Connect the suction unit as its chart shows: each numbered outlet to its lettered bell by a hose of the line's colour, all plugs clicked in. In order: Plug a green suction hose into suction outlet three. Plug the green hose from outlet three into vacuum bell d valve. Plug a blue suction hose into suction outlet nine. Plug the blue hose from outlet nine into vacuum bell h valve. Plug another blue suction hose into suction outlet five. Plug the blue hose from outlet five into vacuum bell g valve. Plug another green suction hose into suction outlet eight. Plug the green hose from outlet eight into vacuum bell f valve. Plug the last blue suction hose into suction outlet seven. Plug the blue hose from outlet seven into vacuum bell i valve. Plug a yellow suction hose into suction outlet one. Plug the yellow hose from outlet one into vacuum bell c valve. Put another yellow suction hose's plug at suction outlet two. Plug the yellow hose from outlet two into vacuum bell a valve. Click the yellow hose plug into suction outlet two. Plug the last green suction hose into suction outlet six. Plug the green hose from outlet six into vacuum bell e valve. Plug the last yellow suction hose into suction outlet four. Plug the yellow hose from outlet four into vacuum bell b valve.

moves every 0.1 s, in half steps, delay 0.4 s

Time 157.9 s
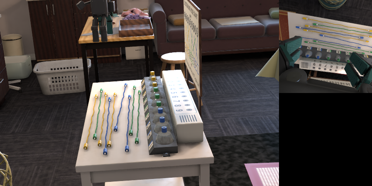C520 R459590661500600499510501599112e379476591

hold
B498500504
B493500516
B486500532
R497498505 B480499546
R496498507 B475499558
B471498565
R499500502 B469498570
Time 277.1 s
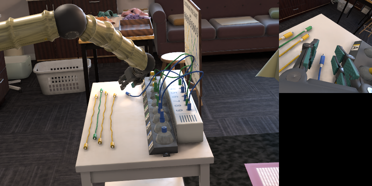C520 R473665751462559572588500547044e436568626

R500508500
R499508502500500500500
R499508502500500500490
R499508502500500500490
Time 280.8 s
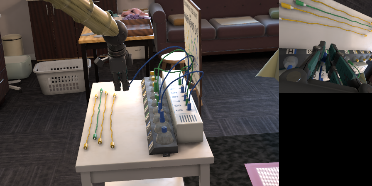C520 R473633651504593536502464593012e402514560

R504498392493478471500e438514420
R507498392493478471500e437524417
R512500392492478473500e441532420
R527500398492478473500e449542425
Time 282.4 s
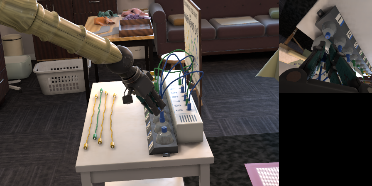C520 R503639607546582534440500580012e390530529

hold
R498498503
R498498503
hold
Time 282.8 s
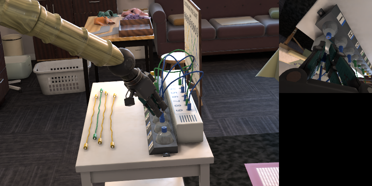C520 R504639606546581535440500580012e391531529

hold
hold
hold
R500530500
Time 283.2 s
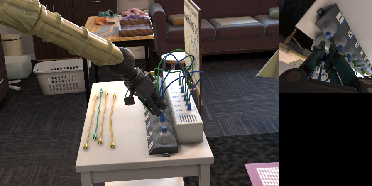C520 R504639607546581535440500580012e391531530

R500560500
R502560501e524514518
R499542502e517508514
R496526502e512506511
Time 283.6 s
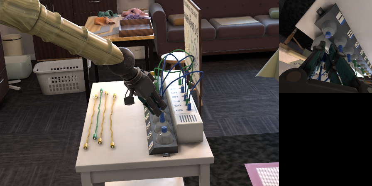C520 R504640607546581535440500580012e391531530

R498516503499500497500e507502507
R499516502e507504507
R498518499
R497522501
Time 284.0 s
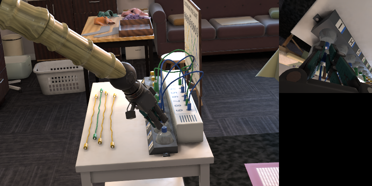C520 R504652607546582535440500580012e396534533

R497528501
R499530502
R500528500
R498524499
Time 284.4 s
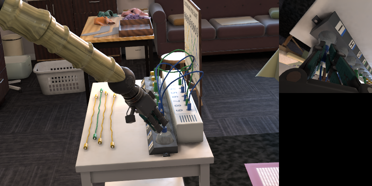C520 R504654607548580535440501580012e398534535

hold
R498514499
R497506501
R499504502
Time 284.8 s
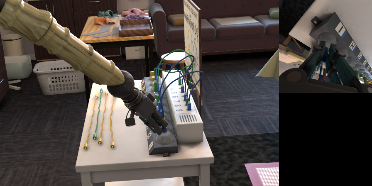C520 R504656607549579536440501580012e399534536

R499504502
hold
hold
R497504501499500502512
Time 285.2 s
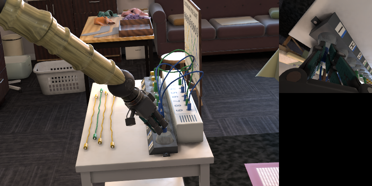C520 R504656607548580535440501580012e398534536

hold
hold
hold
hold
hold
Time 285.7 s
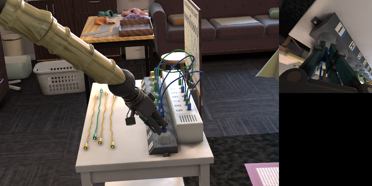C520 R504656607548581535440501580012e399534536

R491484496
R474456485
R455432489501502503500
R439424505503504507500e443458469
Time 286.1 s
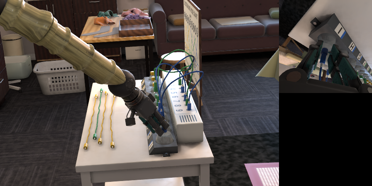C520 R504657607547581535440501580024e399534536

R436434527507510514500
R438450545511516524500
R445464557513520528500
R448472567514520529500e498482513
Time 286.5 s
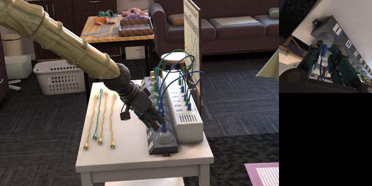C520 R499649605547581535440500580024e392529532

R448478571515522532500e504490512
R452480572515522532500e509492518
R454484573516520530500
R455486575516520530500
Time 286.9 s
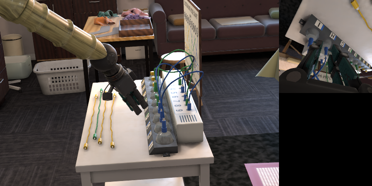C520 R487638612540584536448489585024e385520532

R456488577516522530500
R458488578516522530500
R461490577516520530500e523506520
R462490578516520530500e525510517
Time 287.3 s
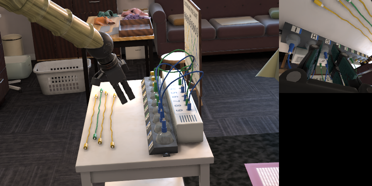C520 R476633628526588540470468590024e386517536

R465492578516522530500e527512521
R468494580516522530500
R472496582516522530500
R476498583517522528500
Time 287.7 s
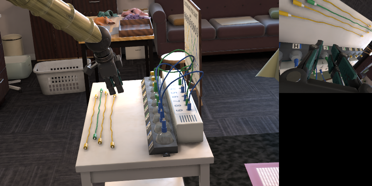C520 R468631643516587546490455589024e390515542

R479500582517522528500
R482502582516522530500
R486504582516522530500
R489506584517522528500e542544523
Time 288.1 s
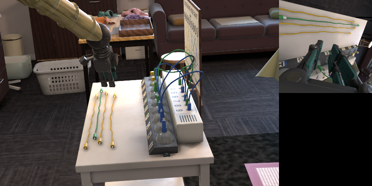C520 R460629659505584554515446583024e397517549

R492506584517522528519
R496508582517522528500
R498512583517522528500
R501514582516522530500
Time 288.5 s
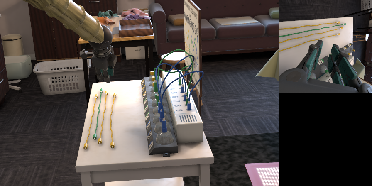C520 R456630679496577564543444570024e404521556

R502514580516522530500
R502514580517522528500
R502514580517522528500
R502516580517524528500
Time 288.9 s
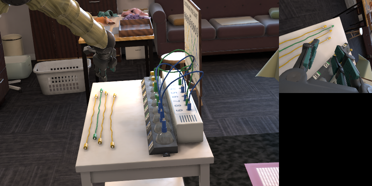C520 R455631697492568573565448555043e413530563

R502520580517524528500
R501524578517524528500
R503530574517522528500
R502536573517522528500
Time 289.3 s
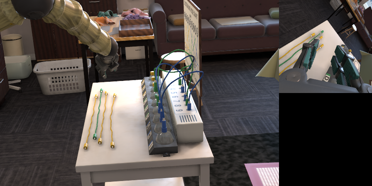C520 R455634715490557581583459538043e422541571

R502546566517524528500
R501558556516524530500
R502566537514522526500
R502570518511516519500
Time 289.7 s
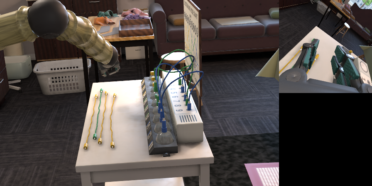C520 R456639732494546589595475520043e429558577

R502554504508510513500
R503526499506506506500
hold
hold
